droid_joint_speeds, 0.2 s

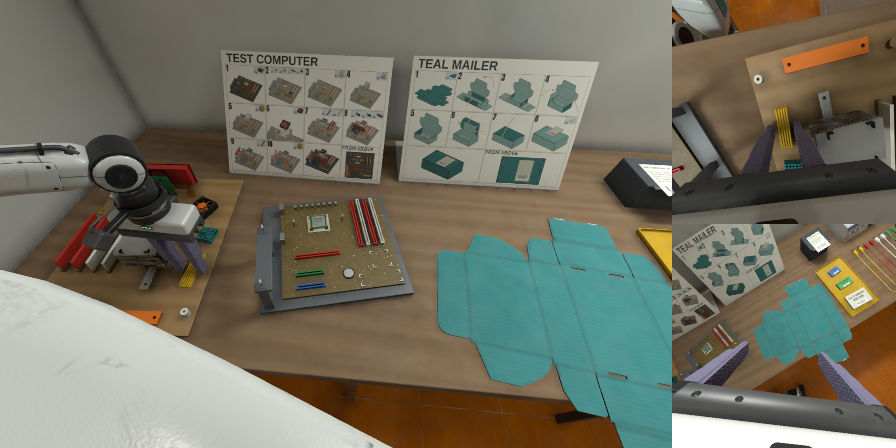R joints 120 57 -69 126 -72 107 -85, 369 -219 389, 42 3 -91, -34 -92 -19, 128. L joints 56 93 -78 121 80 -70 -133, 307 427 27, 0 0 -100, -29 96 0, 36. Torso joints 386. Base. Camera 141 31 530, 59 26 -77, 40 -92 0

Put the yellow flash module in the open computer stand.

[0.00, 0.00, 0.00, 0.00, 0.00, 0.00, 0.00, 0.00, -0.02, -0.01, -0.02, -0.02, -0.02, 0.03, 0.00, 0.72, 0.000, 0.000, 0.000, 0.00]
